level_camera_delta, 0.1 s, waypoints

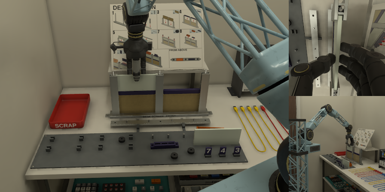R -40 552 1097, 0 99 11, -3 -11 99, 3, tips 0 -14 175, 30 13 178, 0 13 178, -30 13 177. Base. Camera 761, -1 52 86, 100 1 0

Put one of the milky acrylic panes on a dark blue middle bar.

R501502500500500500499t500499500i500501500m500501500r500501500 B500500500
